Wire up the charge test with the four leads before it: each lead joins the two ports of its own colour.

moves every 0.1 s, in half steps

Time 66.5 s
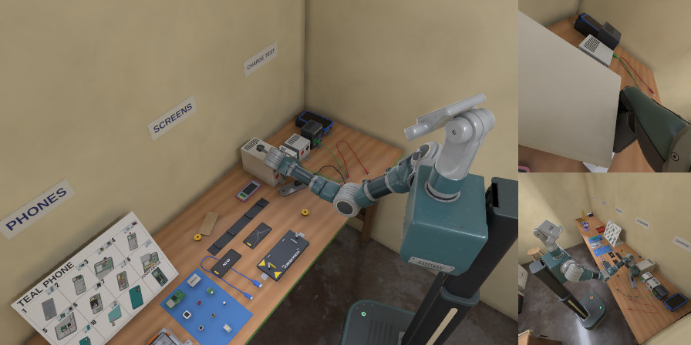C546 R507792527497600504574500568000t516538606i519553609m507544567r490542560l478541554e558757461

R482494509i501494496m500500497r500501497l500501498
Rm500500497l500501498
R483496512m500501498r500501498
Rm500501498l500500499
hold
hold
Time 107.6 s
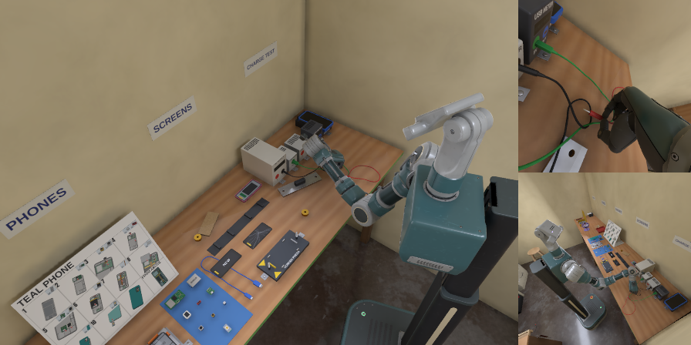C546 R553792533504600494587499550000t517537607i519552608m507544564r490542557l479541552e575768457

R494500504
hold
hold
hold
hold
R489498510501496503500t501505497i501495497
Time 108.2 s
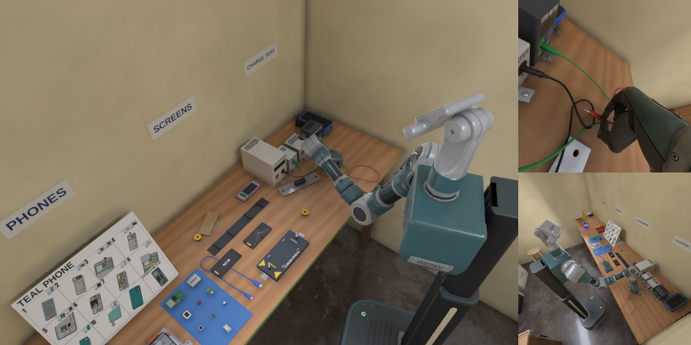C546 R552793534504600495587499550000t517537607i519552608m507545563r490543556l478542551e575768458

R476496522501490503500t501505498m500499501r500500501l500500501
R468494529503486504500t501504498i501496498m500499502r500499502l500499502
R468496531505486504500m500499503
R467494533505486504500r500499502l501499502
R465496532505484504500m500500502
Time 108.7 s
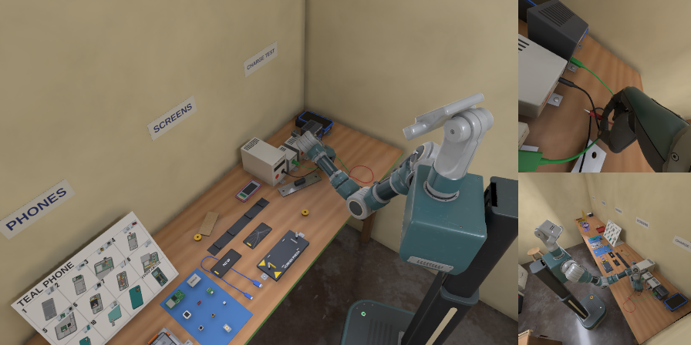C546 R544792543501600497580501560000t517537607i519552609m507544566r490542559l478541553e572765463

R466496530505484504500m500500502r500499502
R467496528505486503500l500500501
R470496526505488503500
R474498521505488504500
R484498515503492504500
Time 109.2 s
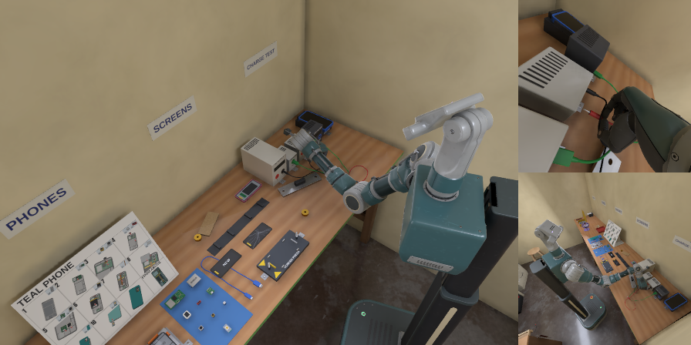C546 R536792550499600501572501569000t517537607i519552609m507544567r490541560l478541554e569762467

R489496508503494504500
R494498504
hold
hold
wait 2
R501496503502496501500
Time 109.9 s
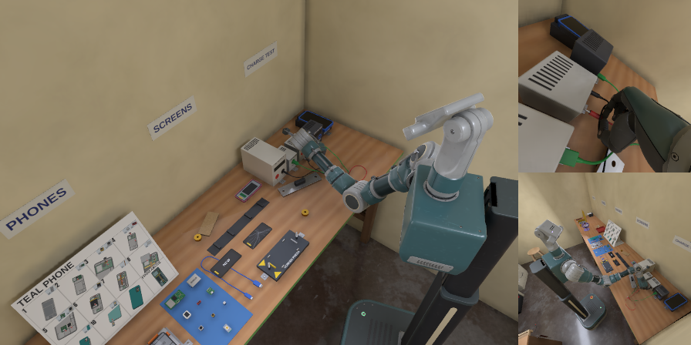C546 R534792551498600501571501570000t517537607i519552609m507544567r490541560l478541554e569762467

R499496506504494502500
R497496507
R496498505502498501500
R494498504
R494500504
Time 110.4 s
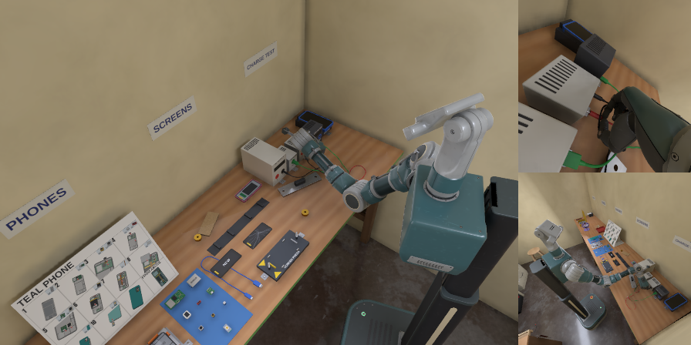C546 R533791553497600503569500572000t517537607i519552609m507544567r490541560l478541554e569762468

R496498503
Rt501505498i501496497m500500499r500501499l501500499
Ri501495497r500501498
Rt502506497m500500498l500501498
Ri501494496m500500497r500501498
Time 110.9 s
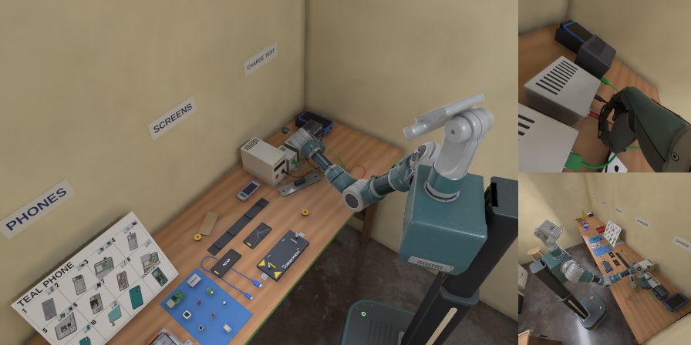C546 R533791553497600503569500572000t517537607i520552609m507544566r490542558l478541553e568761469

Rr499501498l500501498
Rm500501498
Rr500501498
hold
R492498503
R488498506
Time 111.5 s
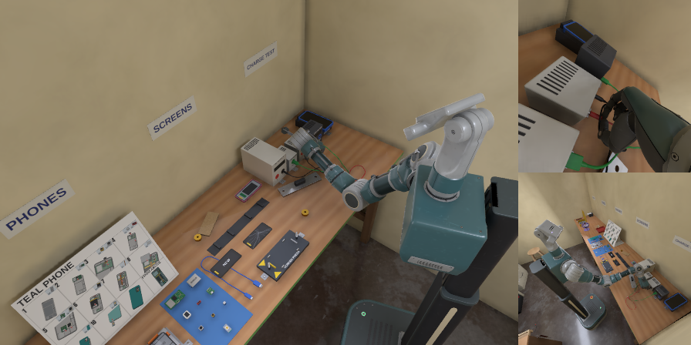C546 R533791553497600503569500572000t517537607i520552609m507545563r490543556l478542551e568761469

R485496508
R485498508
R482496509
R480496510
R477496511
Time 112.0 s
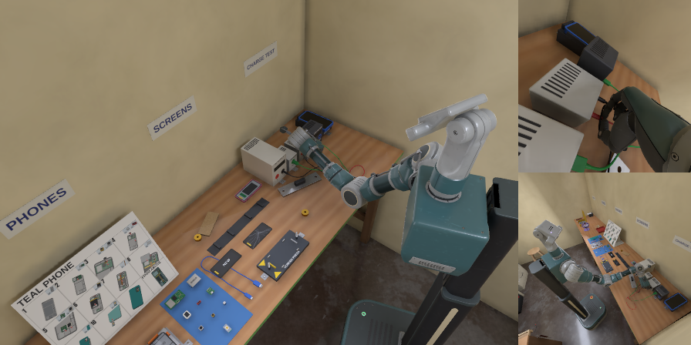C546 R532791555497600503570500572000t516537607i520552609m507545563r490543556l478542551e567759470

R475496515
hold
R481494511
hold
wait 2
R490496506t502505497i501496497r500499501
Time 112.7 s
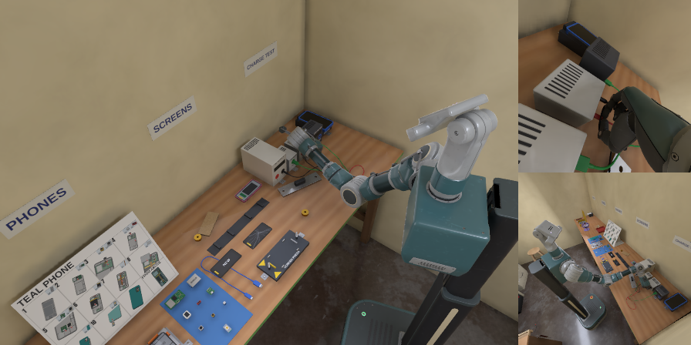C546 R531791555497600503570500572000t516537607i520552609m507545563r490543556l478542551e566758471

R499498502t502501498i500501498m500499504l501499503
R500498500t501497500i499507499m499500507r500499505l501498507
R501494498t501495500i499509500m499499510r500498506l500498505
R510474494500496500500t500494501i498510500
R523452484500492500500t501495500i498508500m500499504r500500502l500500502
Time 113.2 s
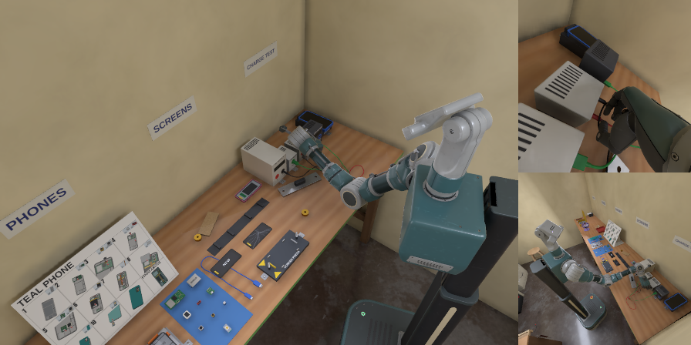C546 R532789554497600503568500573005t517532606i518561607m506544574r490541562l478540557e567760470

R534434481502476501500t501498500i498506500r500500502
R540428481502460501500i499501500
R544426486502450501500t500501500i500498500r500500502l500500501
R549428490502448501500r500500502e560520513
R554434493501446503500i500498500e566516520
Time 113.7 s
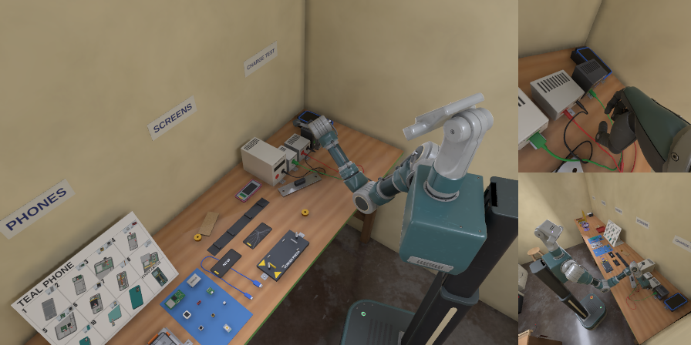C546 R543771551494600503536499593006t518532606i518563608m506543574r490541565l478540559e578766469

R562440492501446503500r500499501l501499501
R568450492501446503500
R574462493500448500500
R580482494500448500500
R582502495499446502500
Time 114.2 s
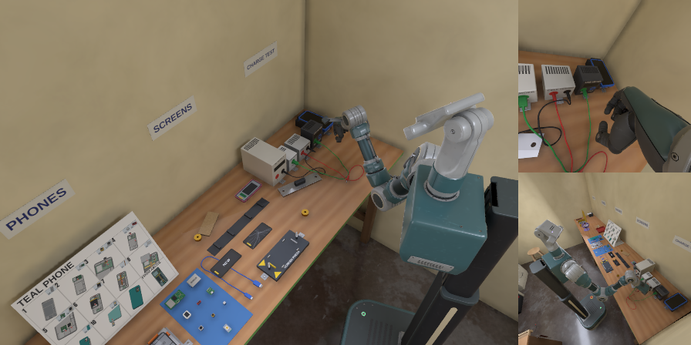C546 R561762550492600499489500599006t517532606i518563608m506543574r490540566l479539560e596769473

R580522496501446503500
R573538495501446503500
R563552494499446502500
R553562496499448502500
R544568496499448502500
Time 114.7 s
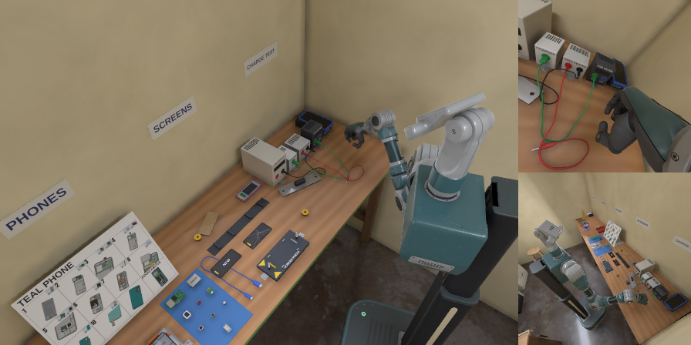C546 R577774549492600495445500583006t517532606i518563608m506543574r490540566l479539560e616771468

R536574495499448502500
R527574495499454502500
R519570493499464502500
R510556494499478502500
R503542493
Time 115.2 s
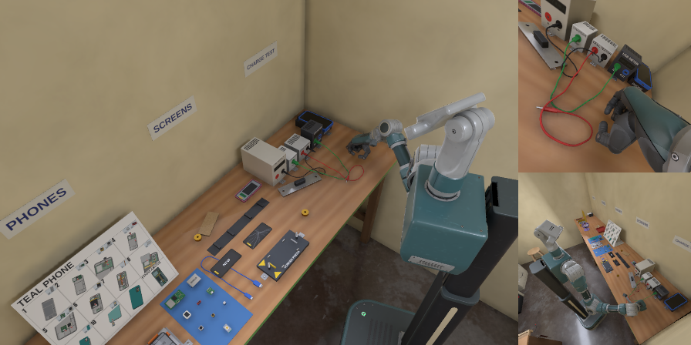C546 R583791548492599491421500562006t517532606i518563608m506543574r490540566l479539560e626770465

R500526496
R500516496
hold
hold
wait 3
R495500491
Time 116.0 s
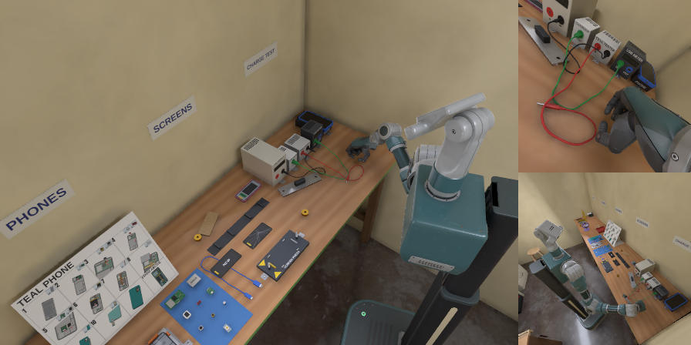C546 R583794548493599491421500562006t517532606i518563608m506543574r490540566l479539560e626770463

R491502482
R485508475e489508481
R482514472
R483526474
R487532481
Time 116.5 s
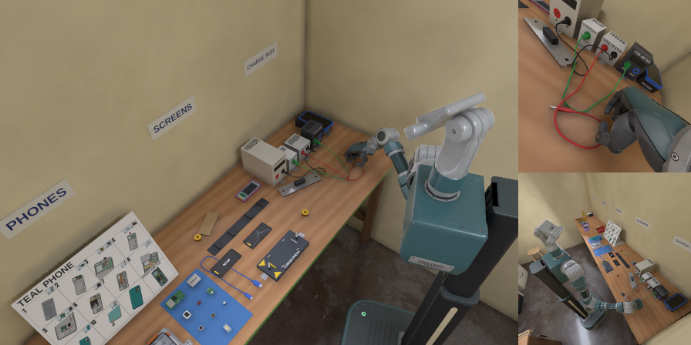C546 R579798542493599491421500562006t517532606i518563608m506543574r490540566l479539560e624772458

R494532488
R499524493
R500514496
hold
hold
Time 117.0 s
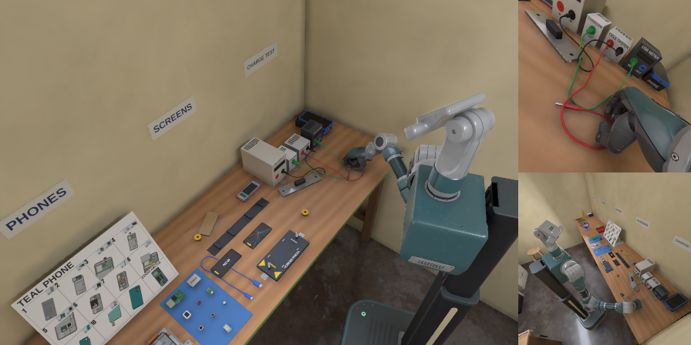C546 R578803541492599491421500562006t517532606i518562608m506543574r490540566l479539560e624773455

Rt500502500i500497500
Rt500504500i500495500
hold
Ri500495500
Ri500495500
Rt500502500
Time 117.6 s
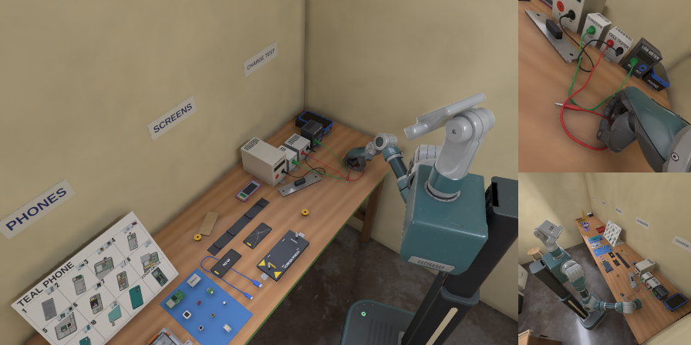C546 R578803541492599491421500562000t517536606i519556608m506543574r490540566l479539560e624773455

Ri500496500
Rt500503500i500496500
Ri500496500
Rt500503501i501496500
Rt500503500i501496499
Rt500504500i501495499
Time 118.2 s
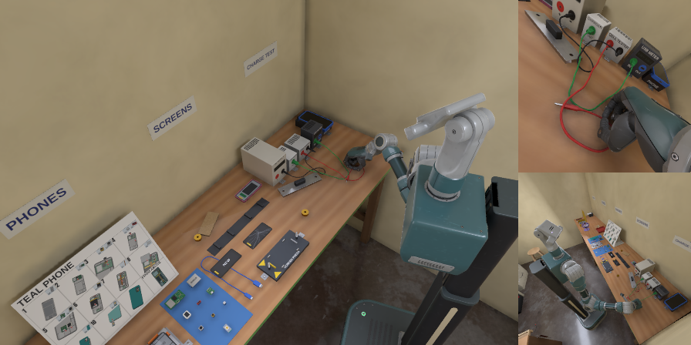C546 R578802541492599491421499562000t518539607i520552608m506543574r490540566l479539560e624773456

Rt500501499i500498499
Rt501506497i501494496m500500498r500500498l500501498
Rt501510494i502490493m500500497r500500497l500500497
Rt501511494i502489493m500500497
Rm500500497r500500497l501500497
Rm500500497r500500497
Rm500500497l501501498
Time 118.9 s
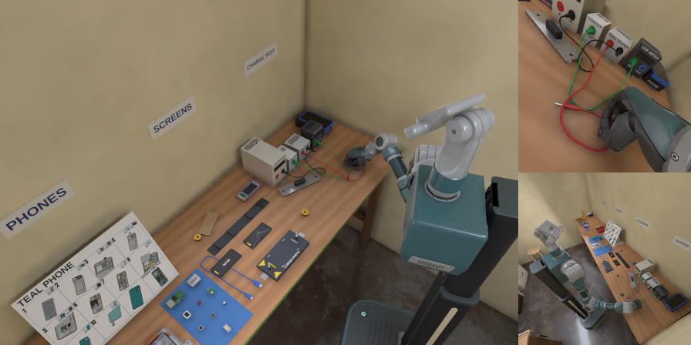C546 R578802541492599491421500562000t518539606i519551608m506543570r491540562l479539556e624773455

Rm500500497r500500497l500500498
Rm500500497l500500498
R503502499m500500497r499500497l500500498
R515494514m500500497r499501498l500501498
R530488530m500501498
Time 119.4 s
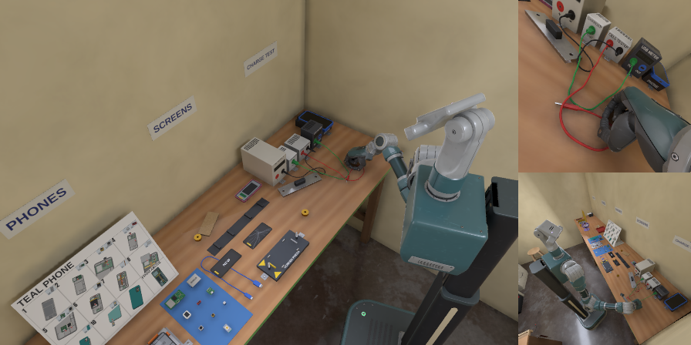C546 R579802542493599491421500562000t518539606i519551608m506543565r490540558l479540552e624773456

R545488546m500501498r500501499l500501499
R552492549r500501499l500501499
R543498540t501508495i502493495m500501499
R528502524t500505497i501495497r500501499l500501499
R515504514r500502499
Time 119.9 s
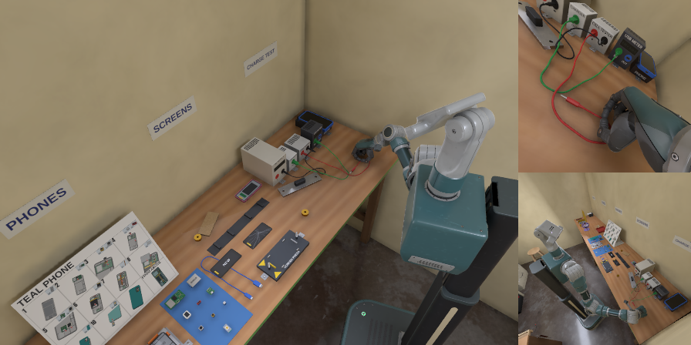C546 R590801552492599491421500562000t518539607i520551608m506545563r490541556l478541551e629769465

R509502509e496498509
hold
hold
hold
R501496498
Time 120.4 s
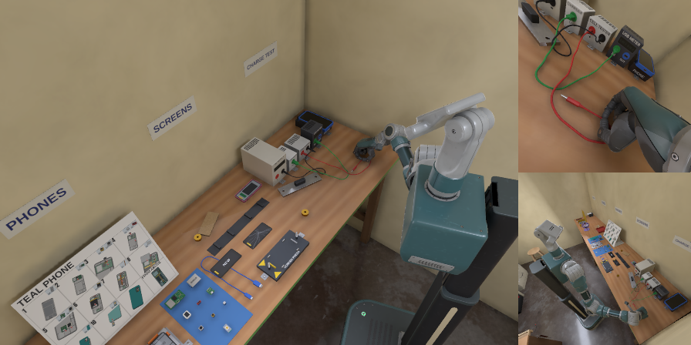C546 R591802554492599491422500562000t518539607i519551608m506545563r490543556l478542551e628769466

Rt500501498i500500498m500500502r500499502l500499501
R501494498t500493499i499509499m500498506r500498506l501499503
Rt499488501i498515500m500499510l501498507
R499496497t499488502i498514500m500499508l500499505
R499496497t500493501r500500502
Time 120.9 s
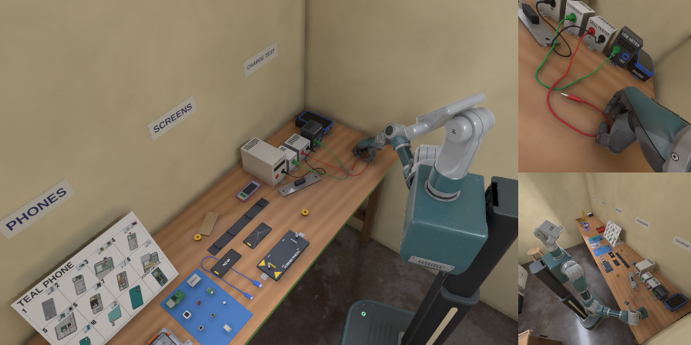C546 R591801554492599491421500562010t517529607i518565608m506543572r490541562l479540556e628769466

R499488497i500503500m500500502r500500502l500500502
R501480498t500499499m500500502
R501472498r500500502
R501472498r500500502l500500501
R501480498
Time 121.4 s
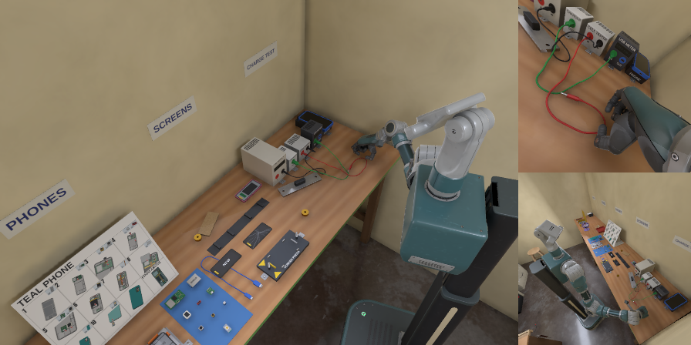C546 R591796554493599491421500562014t517526606i518568608m506543574r490541564l478540558e629768467

Rr500500502
Rr500499501
Rl501499501
R495500496t500502500i500498500
R481502489501496498500i500497499m500500499l501500500
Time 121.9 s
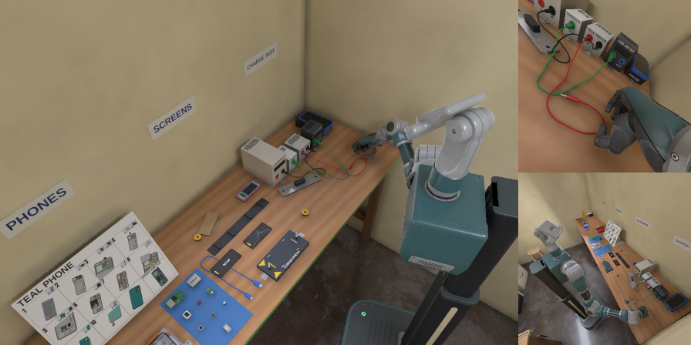C546 R591795553493599491421500562013t517527606i518567608m506543574r490540566l479539560e629768467

R464504478501490498500i500499500m499500500
R454510471502486501500t500503499i500497499m500500499
R451516468502486501500t500501500i500500501m500500501
R458520471501486498500
R466524477501484498500t500499501
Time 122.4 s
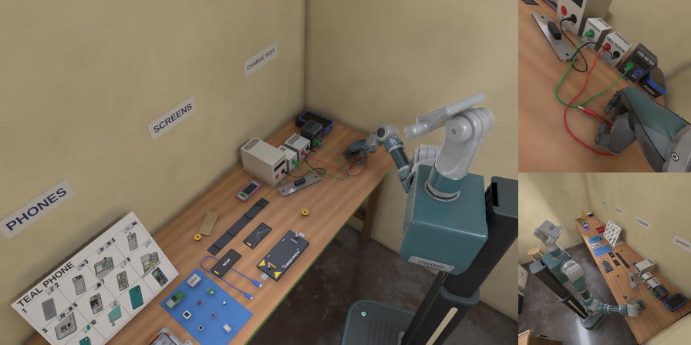C546 R580799547495599491415500552010t517529606i518565608m506543575r490540566l479539559e627770465

R481524484500486500500
R489520490500490500500
R496510494500494500500
hold
hold
R501502498t500503500i500497500
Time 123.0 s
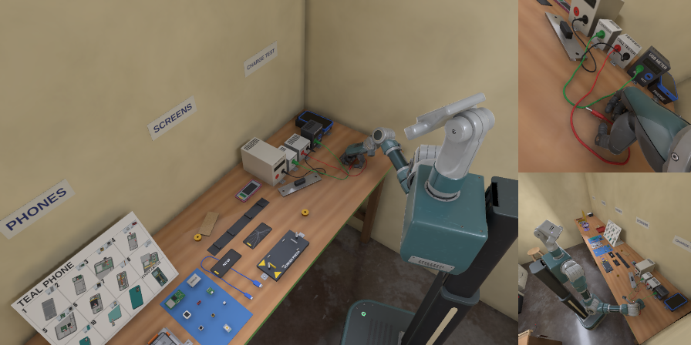C546 R578802545495599491411500546011t517528606i518565608m506543575r490540566l479539559e626770465

Rt501505500i501495500
hold
Ri500495500
Rt500502500i500495500
Ri500495500
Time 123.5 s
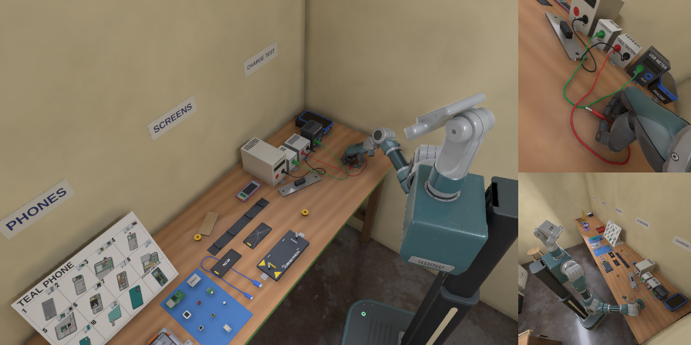C546 R578802545495599491411500546002t518534606i518558608m506543575r490540566l479539559e626770465

Rt500502500i501495500
Rt500503500i501495500
Rt500503500i501495500
Rt500499500i499500500
Rt500502498i500498498m500500498r500500499
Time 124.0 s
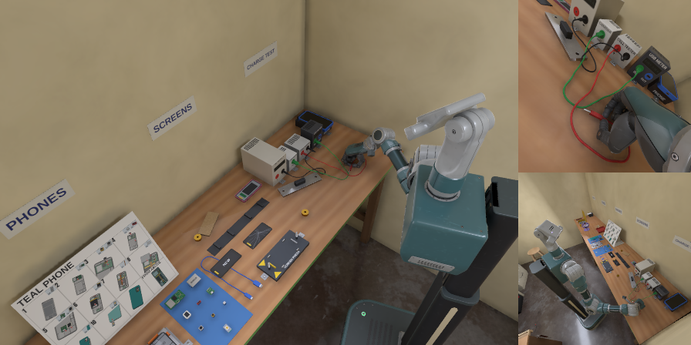C546 R578802545495599491411500546000t518535606i519553608m506543575r490540566l479539559e626770465

Rt501506496i501494496m500500497r500500497l500500497
Rt501509495i502492495m500500497
Rt501508497i501493497m500500497r500500497
Rt500504499i500496499m500500497r500500497l501500498
Rt500503499i499497499m500500497r500500497l501501498
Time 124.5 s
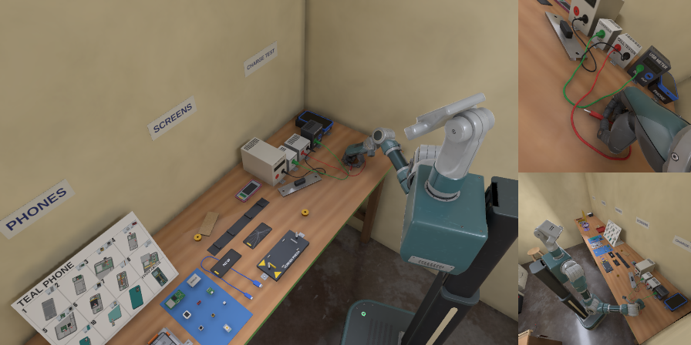C546 R578803545495599491411500546000t517537605i519552607m506543570r490540562l479540556e626770464

Rt501504499i501496499m500500497r500500497l500501498
R501498498m500500497r500500497l500500498
R501490498m500500497l500500498
R499478497m500500497r500501498l500501498
R497456496502502501500m500500497e495498506
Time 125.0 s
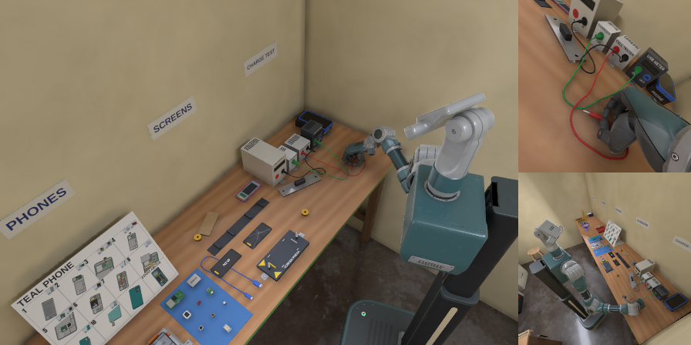C546 R578800545495599491411500546000t517537606i520552608m506543565r491540558l479541552e627770465

R495438491500508500500m500501498l500501499
R488424483499524502500r499502499
R483416479496540503500
R478416472493550506500t501506498i501495497
R474420466489554508500t501507497i501494496m500501499r500501499e452514484
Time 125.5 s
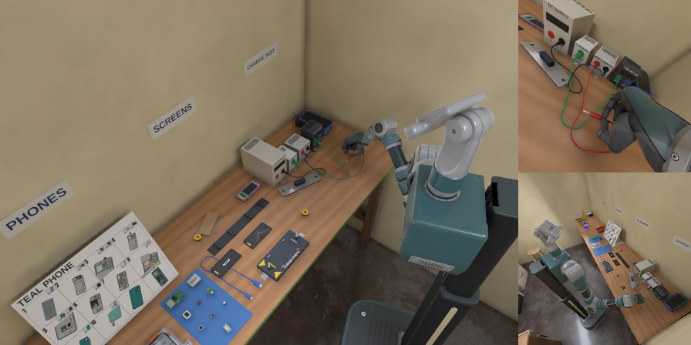C546 R574780541490599490429500570000t518537606i520552608m506544564r490542557l478541552e622771463

R470426461490554513500i501493496
R466432455489552515500t501508496e458510482
R460440448490550515500i499492496e484506483
R456448444491552514500t501507497i498494497m500499501e502504486
R450458438494554513500t501504498i496497498m500499503r500499502l500499501e513502486
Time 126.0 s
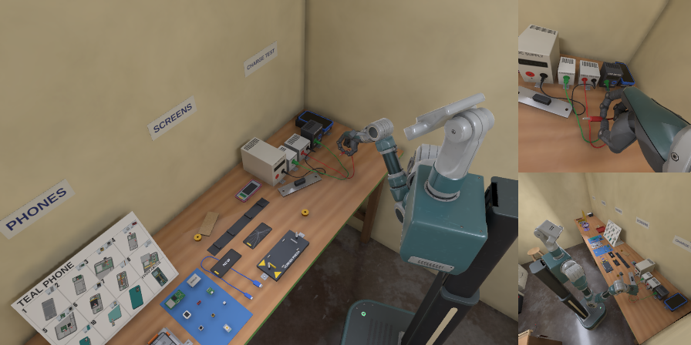C546 R563764528473596491469500595000t516537606i522551608m506545563r490543556l478541552e615774457

R443468433496554509500t502505498m500499504r500499503l500499502e515500496
R439484429498554504500i499495497m500499504r500499503l501499503e506498505
R436498430498554499500e474502503
R434512433498554495500t501506497i501493496m500500501e452502508
R435524436496554489500t501507496e430502502
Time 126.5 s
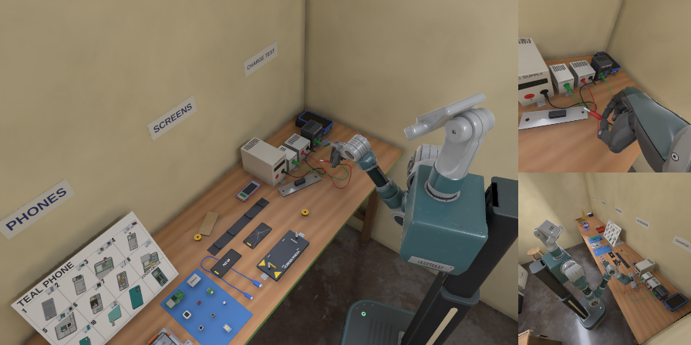C546 R547763512473596505517500599000t517537607i519552608m506543567r490541560l479540554e611774457

R440536445496552485500e401506462
R440546449493552481500t501509496i502492495m500501499r500501499l500501499e374504411
R442554455492552480500e373494395
R443560462491552482500t501510495i502491494m500501498r500501498l500501498e388480409
R448566473489552486500m500500498e403474434
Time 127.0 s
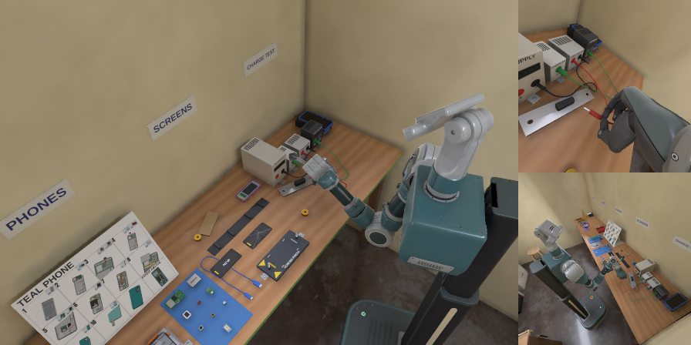C546 R532777501490599507559500580000t517538607i519552609m507545566r490542558l479541553e583773439

R449570482490550489500t502509495m500500497r499500498l500500498e412468456
R448568493493544492500t501508496i501492495r499501498e427470485
R447560504497536496500i502491494e444474511
R459542512499520497500t501510495i502490494e465482528
R469522514500508500500t502511494i503489493e481490531
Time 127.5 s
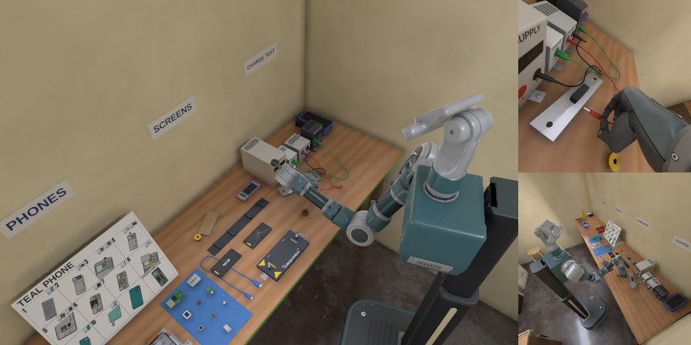C546 R520791501498600504581499559000t517538607i519552609m507545563r489543556l478541551e567767436

R481508513e490494526
R488504507t502508495i502492494m500501499r500500499l500501499e494498517
Rt501506497i501494496
R498498499
hold
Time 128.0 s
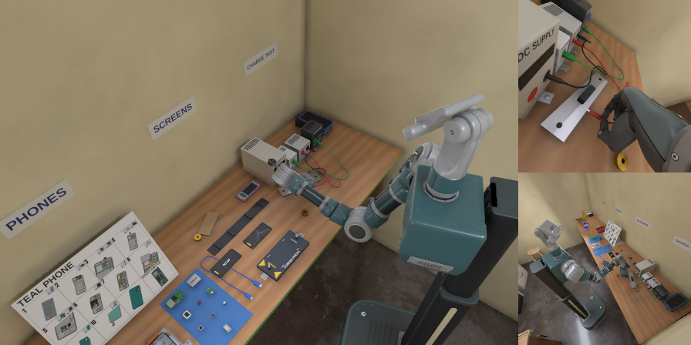C546 R518792503497600504581500559000t517537607i519552609m507545562r490543556l478542550e565766440

hold
hold
hold
hold
hold
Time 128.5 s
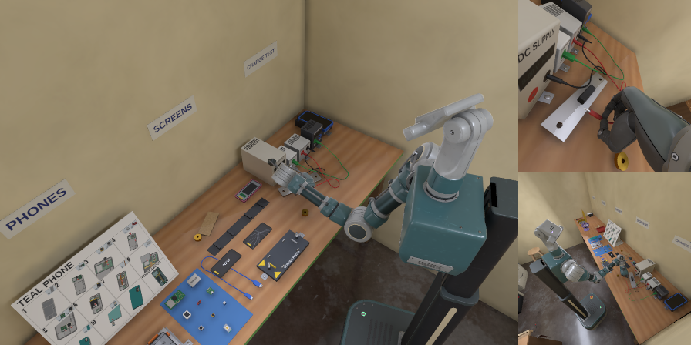C546 R518792503497600504581500559000t517537607i519552609m507545562r490543556l478542550e565766440

hold
hold
hold
hold
hold
R500498500500496500500
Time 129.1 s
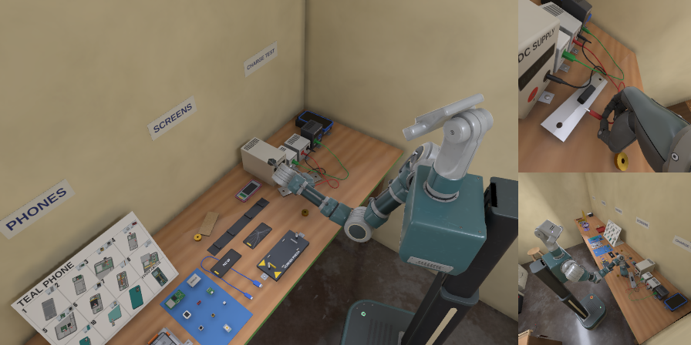C546 R518792503497600504581500559000t517537607i519552609m507545562r490543556l478542550e565766440

R499498502502494501500e507502512
R497498505502490501500e514506518
R497498507502486501500e517508521
R496498509501482503500e520508527
R494496508501480503500e526508534
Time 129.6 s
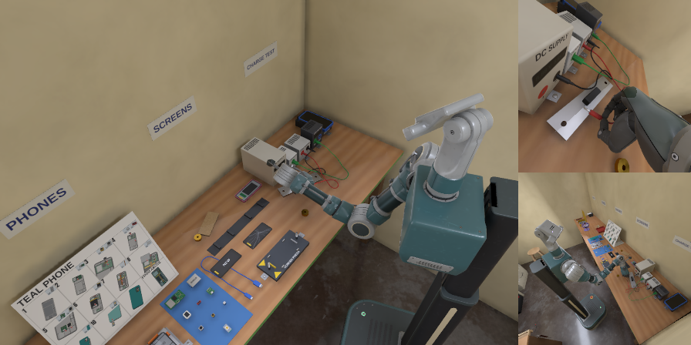C546 R517792505496600505573500568000t517537607i519552609m507545562r490543556l478542550e569767444

R494496508502480501500e524508534
R494496508502482501500e518506528
R496498505501486503500e512504517
R499498502499492502500
R500498500500496500500
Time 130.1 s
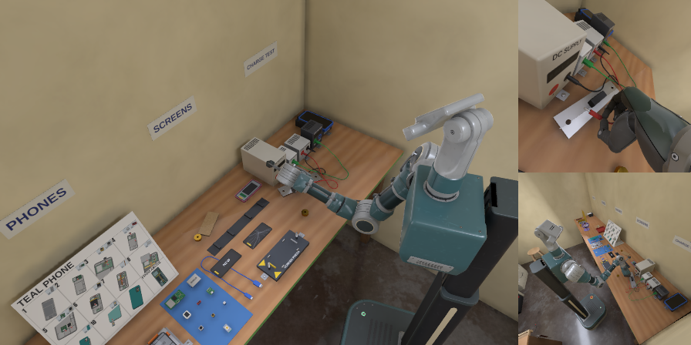C546 R515792507494600504565500576000t517537607i519552609m507545562r490543556l478542550e573769450

hold
hold
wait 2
R489500508t501505497i501495496m500499501r500500501l501499501
R478500518501500503500t501504498i501495497m500499502
R470498526r500499502l501499502
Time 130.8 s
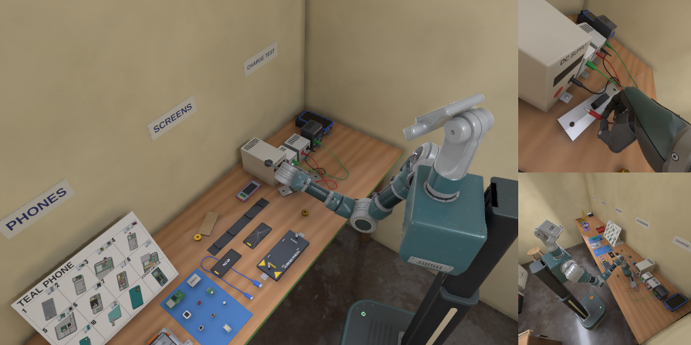C546 R513792509494600505564500577000t517537607i519552609m507545563r490543556l478541551e571768451

R470498526501498503500i501496497m500500502r500499502
R471498524502498501500m500500503r500499502l501499502
R473498520504498502500
R480498515i501496498r500500502
R487498509m500500501l500500501
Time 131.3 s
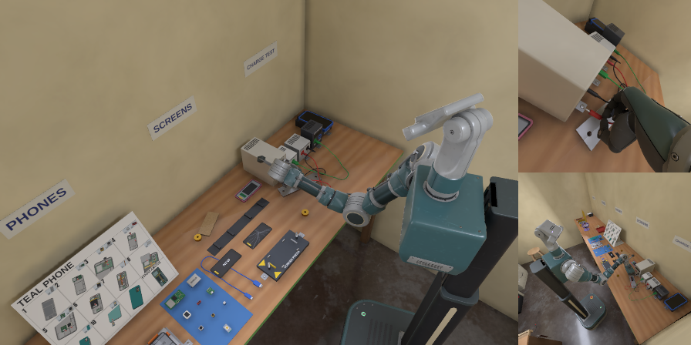C546 R506792515493600506563500577000t517537607i519552609m507544567r490542559l479540553e565764455

R493498506r500500501
R497498501499500502500t500503498m500499501l500500501
hold
hold
hold
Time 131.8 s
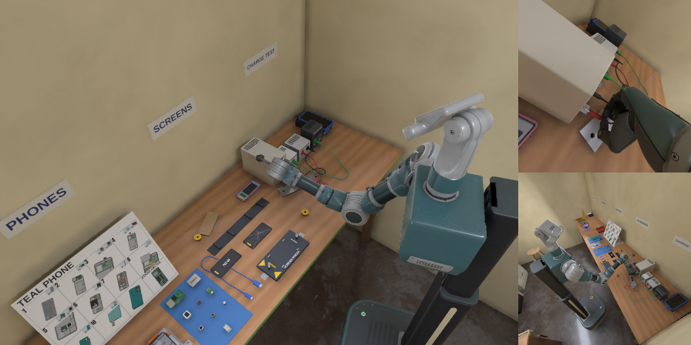C546 R504792516492600506563501577000t517537607i520552609m507543568r490542560l478540555e565763456

hold
R503500499500502500500
R502500501501504498500
R500500500501504498500
R498498499500504500500
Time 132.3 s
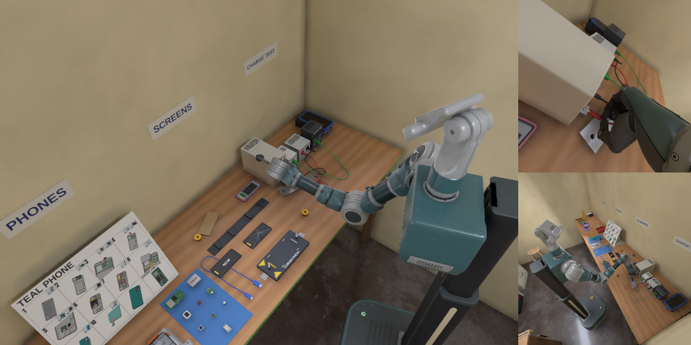C546 R505792517493600506565500576000t517537607i520552609m507543568r490542560l478540555e564763456

R497498501
R495498502
R494498504
R494498504
hold
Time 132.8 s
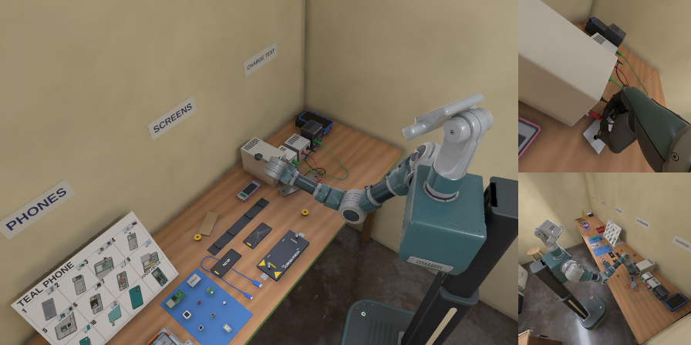C546 R503792518493600506566500575000t517537607i520552609m507543568r490542560l478540555e562762456

hold
R500498500502500501500
Rt502505498
R501498498i500495497m500501499r500500499l501500499
Rt502506498m500501498r500500498
Rt502506497m500501498r500501498l500501498
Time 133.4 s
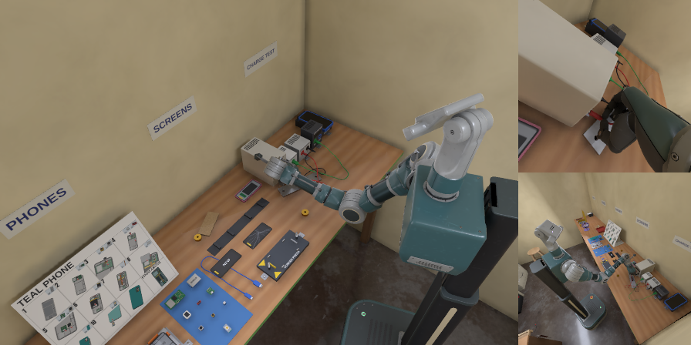C546 R503792518493600506566500575000t517537607i519552609m507544567r490542559l479540554e562762456

R501498498t502505497i501496497m500500498
Rt501504498m500499500
Ri501496498m500499501r500499501l501500501
Rm500500502r500499502l501499502
hold
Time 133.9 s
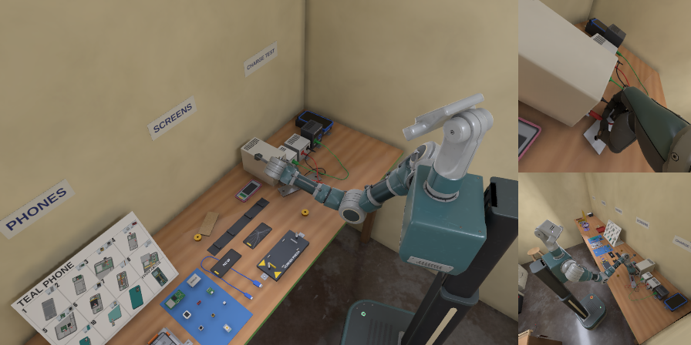C546 R503792518493600506566500575000t517537607i519552609m507544566r490542559l479541554e562762456

R497498501
R492498503
R488496507
R485496508t501505498i501495497
R484494510i501495496r500500499l500500499
